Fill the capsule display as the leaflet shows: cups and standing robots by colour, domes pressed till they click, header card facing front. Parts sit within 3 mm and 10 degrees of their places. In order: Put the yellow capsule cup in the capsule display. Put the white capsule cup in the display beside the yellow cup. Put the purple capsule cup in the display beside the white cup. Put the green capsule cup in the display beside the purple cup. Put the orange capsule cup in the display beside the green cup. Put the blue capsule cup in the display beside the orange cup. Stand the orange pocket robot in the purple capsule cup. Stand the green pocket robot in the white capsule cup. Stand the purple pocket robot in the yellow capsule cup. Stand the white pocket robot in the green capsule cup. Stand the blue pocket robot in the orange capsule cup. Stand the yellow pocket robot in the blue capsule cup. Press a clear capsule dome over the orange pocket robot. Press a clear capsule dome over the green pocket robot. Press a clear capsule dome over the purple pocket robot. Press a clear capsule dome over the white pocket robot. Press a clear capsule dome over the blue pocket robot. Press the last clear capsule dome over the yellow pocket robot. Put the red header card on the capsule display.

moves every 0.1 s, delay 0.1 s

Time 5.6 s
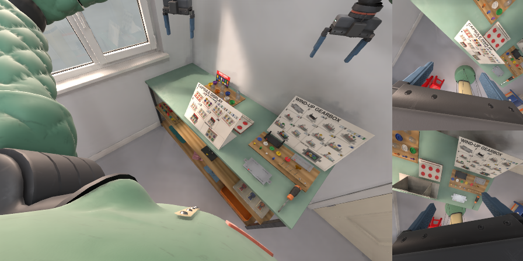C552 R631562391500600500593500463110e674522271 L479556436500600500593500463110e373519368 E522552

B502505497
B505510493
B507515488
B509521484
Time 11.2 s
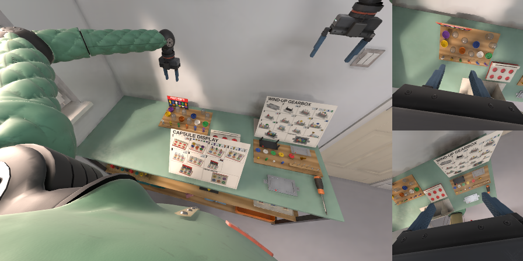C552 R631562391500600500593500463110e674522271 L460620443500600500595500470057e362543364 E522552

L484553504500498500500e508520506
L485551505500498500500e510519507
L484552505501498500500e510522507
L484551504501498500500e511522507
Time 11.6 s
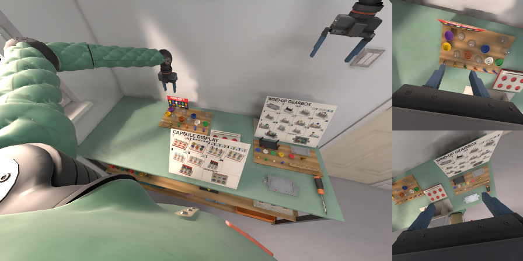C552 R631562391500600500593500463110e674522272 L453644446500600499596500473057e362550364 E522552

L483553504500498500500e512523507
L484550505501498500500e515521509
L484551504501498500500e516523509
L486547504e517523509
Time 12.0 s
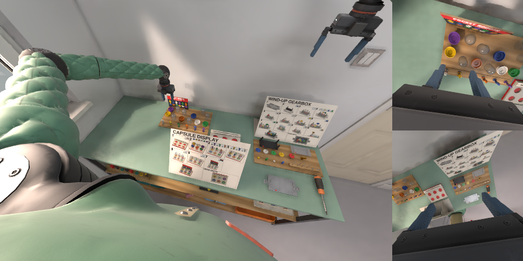C552 R631561391500600500593500463110e674522271 L445666448500600500597500476057e364558365 E522552

L488541503500499500500e517522508
L490532502e516519508
L494519501501499500500
L496511500
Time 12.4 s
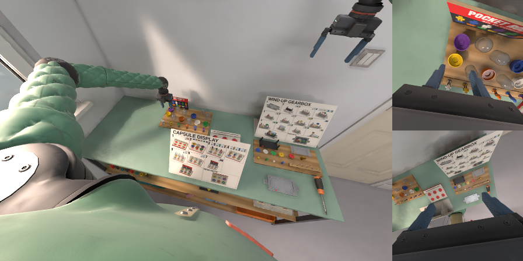C552 R631562391500600500593500463110e674522271 L440685450500600500597500478057e368566366 E522552

L499502500
hold
L500498498
hold
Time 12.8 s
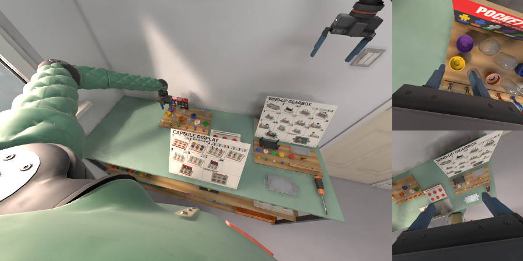C552 R631561391500600500593500463110e674522271 L439688451500600500598500478057e368567366 E522552

hold
hold
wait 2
L501496498
L501495498
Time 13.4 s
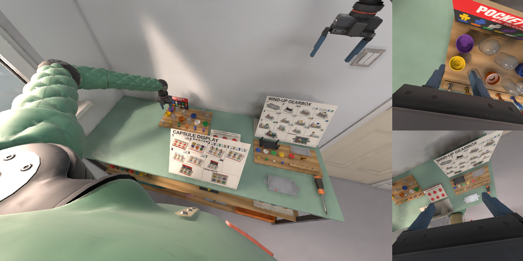C552 R631561391500600500593500463110e674522271 L439689451500600500598500478057e368567366 E522552

L500496498
hold
hold
L500502499
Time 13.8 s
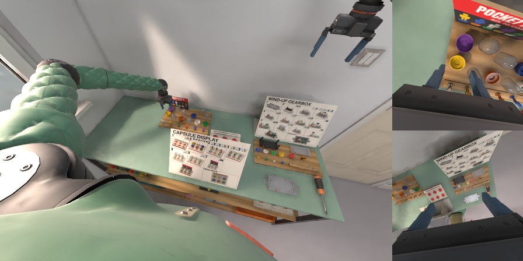C552 R631561391500600500593500463110e674522271 L439688450500600500598500478057e368567366 E522552

L500507499
L500513498
L500518498
L500521499
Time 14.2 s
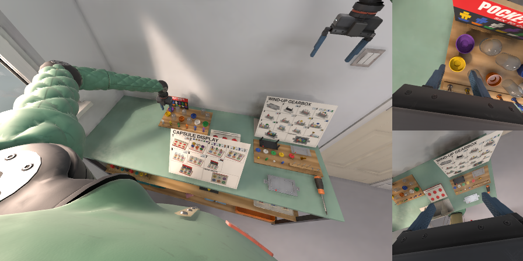C552 R631561391500600500593500463110e674522271 L439691451500600500598500478057e369568367 E522552

L501520499e519514509
L500516498
L500508499
L500502499
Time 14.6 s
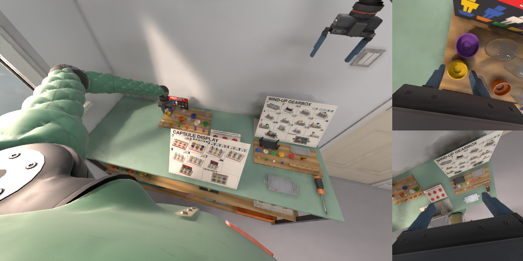C552 R631562391500600500593500463110e674522271 L439701450500600500598500478057e372573368 E522552

hold
L501498498500499500482
hold
L500498499
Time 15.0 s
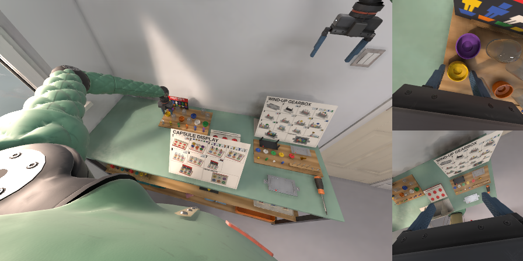C552 R631561391500600500593500463110e674522271 L439702450500600500598500479057e373573368 E522552

hold
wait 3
L501498498500500500490
hold
hold
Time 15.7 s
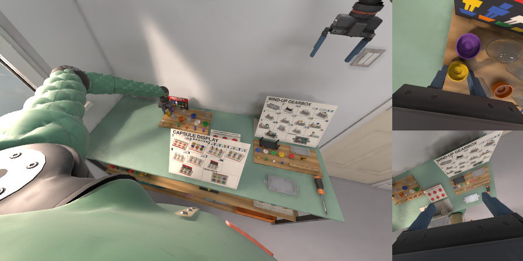C552 R631562391500600500593500463110e674522271 L439702450500600500598500479046e373573368 E522552

L500498499
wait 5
L500494499
L501488498
L502480498
L504474496
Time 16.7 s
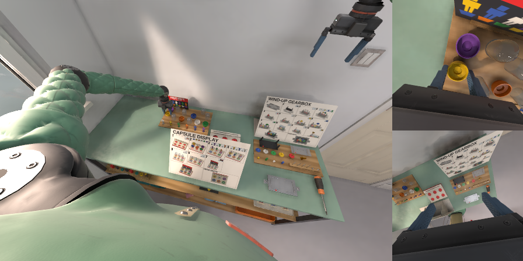C552 R631562391500600500593500463110e674522271 L439700450500600500598500479046e372572368 E522552

L510469492
L518467487e504487505
L527470483
L533475478
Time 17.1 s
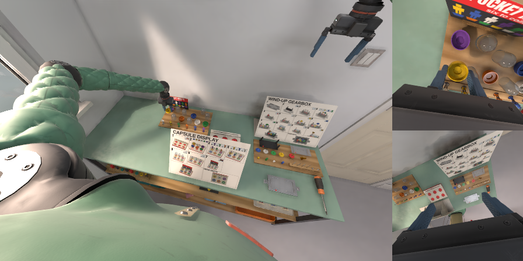C552 R631561391500600500593500463110e675522271 L443688448501600500598500479046e369567367 E522552

L540481474
L545483472e519500512
L547485470e521499513
L547486469e523499514
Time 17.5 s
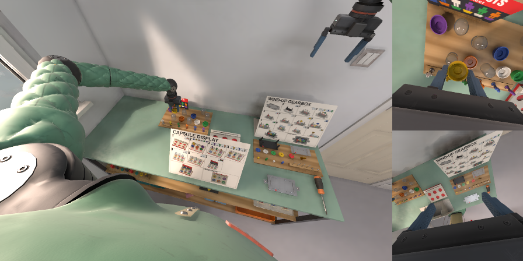C552 R631562391500600500593500463110e674522272 L459680438500600500598500479046e370564369 E522552

L546488469e526502515
L546490470e529503516
L548494469e531506516
L546499470e533508516
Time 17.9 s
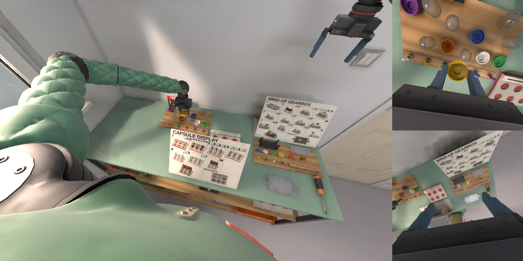C552 R631562391500600500593500463110e674522272 L479676425500600500598500479046e378563373 E522552

L546505470e536510516
L546509470e540514516
L544512471e540517514
L546514469e544518514
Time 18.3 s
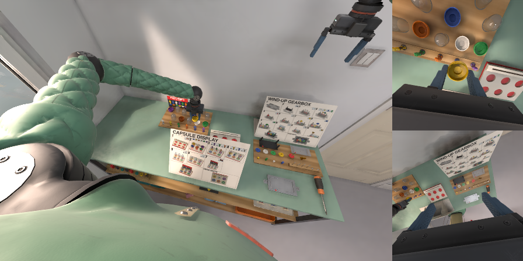C552 R631562391500600500593500463110e674522272 L501678412500600500598500479046e393567380 E522552

L546515469e546518513
L545515471e546519511
L540516474e543519508
L535516476
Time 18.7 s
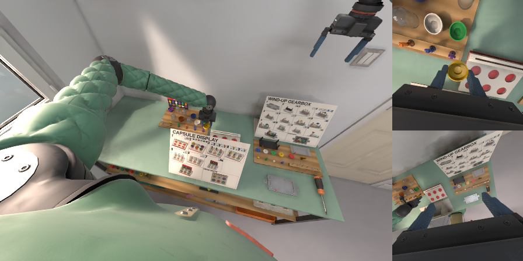C552 R630562391500600500593500463110e674522271 L520685399500600500598500479046e410573385 E522552

L528515480
L520513486
L512509492
L506505495
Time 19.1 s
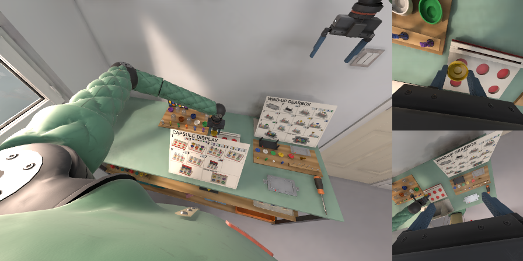C552 R630562391500600500593500463110e673522271 L532692392500600500598500479046e419579385 E522552

L501503497
hold
hold
hold
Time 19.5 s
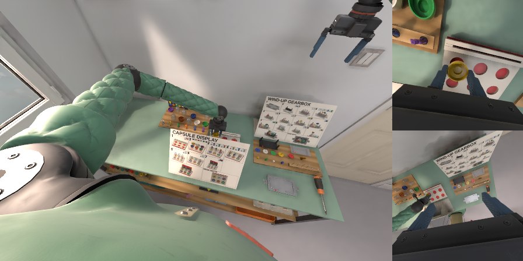C552 R630562391500600500593500463110e673522271 L533694391500600500598500479046e420580385 E522552

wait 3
L498499500
hold
L498499500
hold
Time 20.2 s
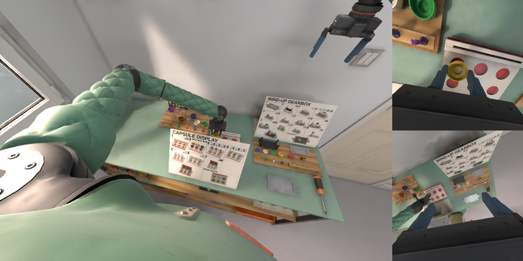C552 R630562391500600500593500463110e673522271 L532694392500600500598500479046e420580385 E522552

hold
L498500499
L498501499
L498503499
L499503499
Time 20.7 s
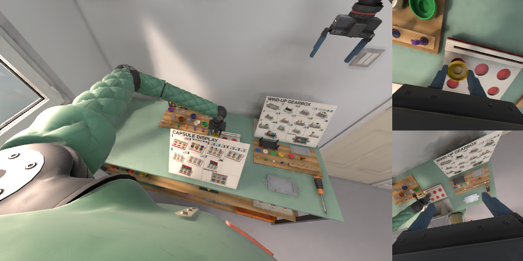C552 R630562391500600500593500463110e673522271 L532695392500600500598500479046e419580385 E522552

L499503499
L499501500e509502501
L499500500
hold
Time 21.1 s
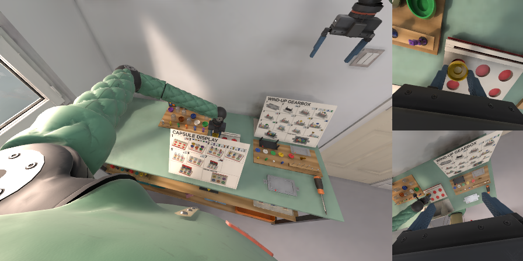C552 R630562391500600500593500463110e673522271 L532696392500600500598500479046e420581385 E522552

hold
hold
L499499499
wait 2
L499500499
L499502499
L499505499
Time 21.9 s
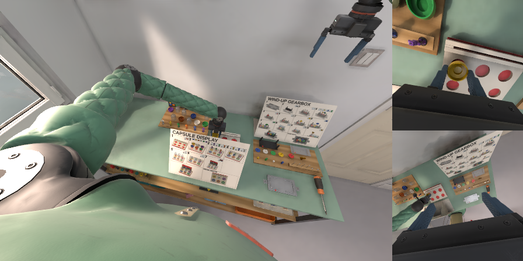C552 R630562391500600500593500463110e673522271 L532697392500600500598500479046e420581385 E522552

L499507499
L499507499
L499507499
L499505500
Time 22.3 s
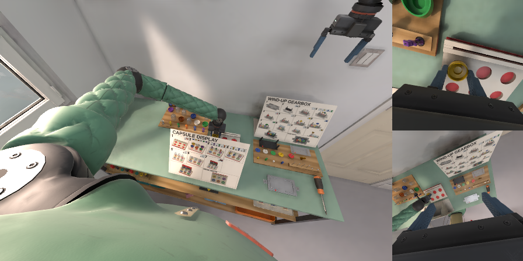C552 R630562391500600500593500463110e673522271 L532700392500600500598500479046e421583385 E522552

L498503500
L498501499
hold
hold
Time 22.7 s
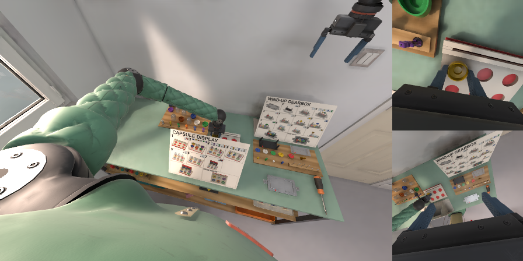C552 R630562391500600500593500463110e673522271 L532701392500600500598500479046e421584385 E522552

L499500499500500500511
hold
hold
hold
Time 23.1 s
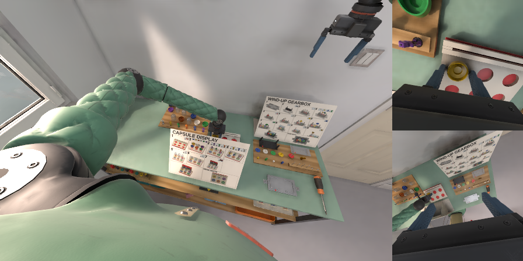C552 R630562391500600500593500463110e673522272 L532702392500600500598500479057e422584385 E522552

L499496499
L498492499
L497487501500501500500
L495482503500502500500
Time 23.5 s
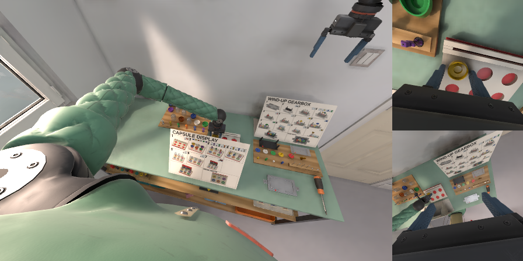C552 R630562391500600500593500463110e673522271 L532700392500600500598500479057e421583385 E522552

L491478508500504500500e497487503
L486477515500506500500
L479481522500509500500
L471486529500513500500
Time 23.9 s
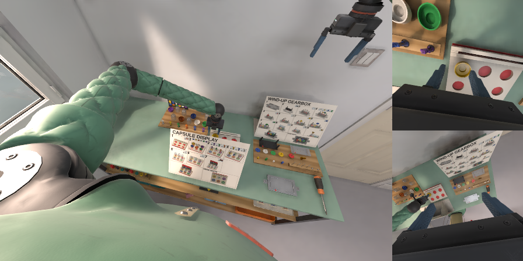C552 R630562391500600500593500463110e673522272 L528691397500600500596500472057e417577386 E522552

L466492534500515500500e484492498
L464496537500516500500e486492498
L464498538500516500500
L466498536500515500500
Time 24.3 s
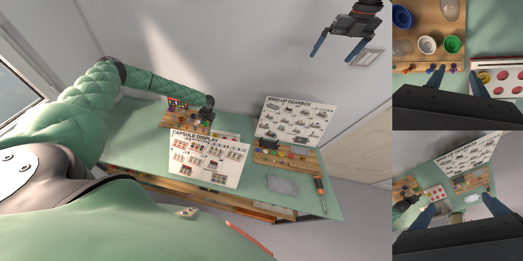C552 R630562391500600500593500463110e674522271 L514689412500600500587500451057e407572384 E522552

L470498531500513500500
L475498525501511500500
L481499518501508500500e500500500
L488499512500506501500
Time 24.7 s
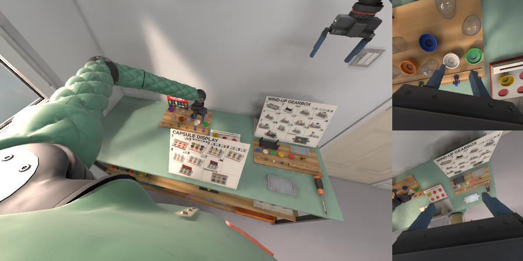C552 R631562391500600500593500463110e674522271 L501689425501600500576500435057e399570382 E522552

L494498507500503501500
hold
L499498499
hold
hold
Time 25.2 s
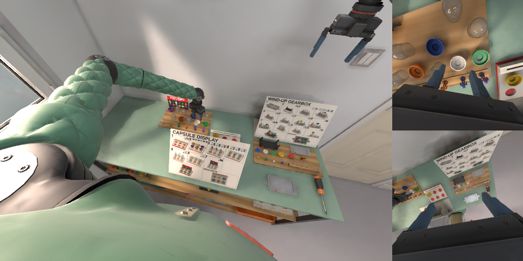C552 R630562391500600500593500463110e674522271 L499689427500600500574500433057e399569382 E522552

hold
hold
hold
L501498498
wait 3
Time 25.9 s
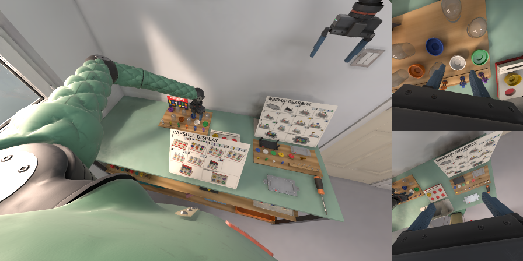C552 R630562391500600500593500463110e674522271 L500689427500600500574500433057e399569382 E522552

L500502499
L501507499
L500513498
L500518499
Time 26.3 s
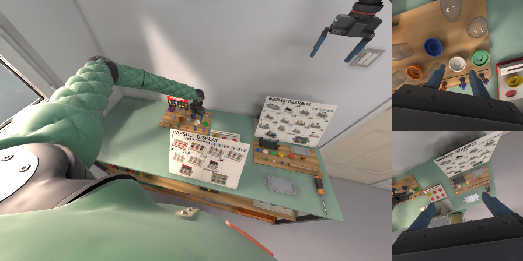C552 R631562391500600500593500463110e674522271 L500692427500600500574500433057e400571382 E522552

L500521499
L500520499
L499515499e515513502
L499509499e513508502
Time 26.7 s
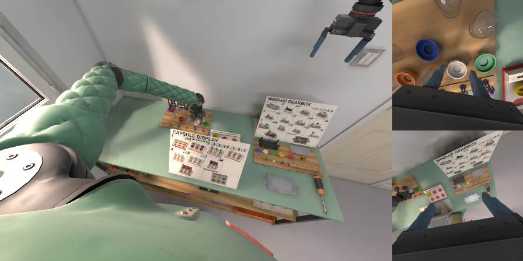C552 R630562391500600500593500463110e674522271 L500700427500600500574500433057e402576382 E522552

L500502499
hold
L500499499
L500499499500500500482
hold
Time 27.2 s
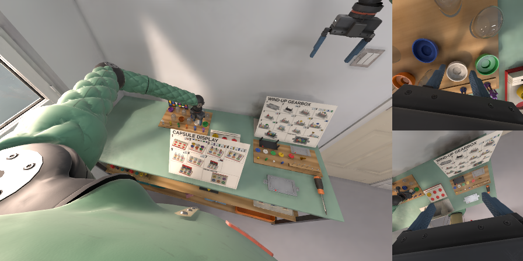C552 R630562391500600500593500463110e674522271 L500702427500600500574500433057e403577382 E522552

hold
hold
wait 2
L499494499500500500490
L500489499
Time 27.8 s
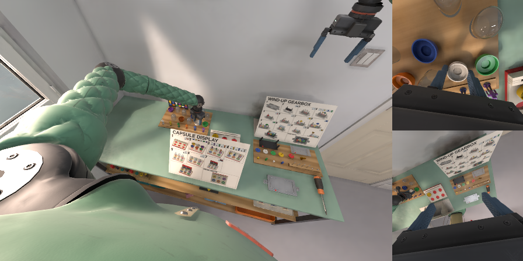C552 R630562391500600500593500463110e674522271 L500702427500600500574500433046e403577382 E522552

L502483497
L505479494500498500500
L511475490500496500500
L518475485500495500500e512493505
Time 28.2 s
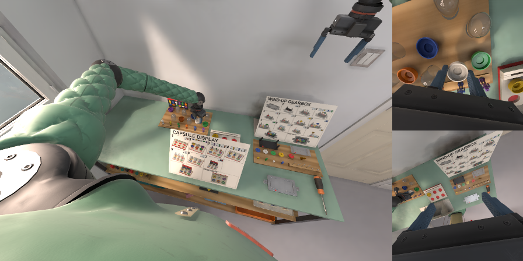C552 R630562391500600500593500463110e674522271 L503694425500600500576500435046e401573382 E522552

L526477479500492500500e519494507
L532481474500490500500e523499507
L536488470500489500500e528505507
L539492469500489500500e532507507
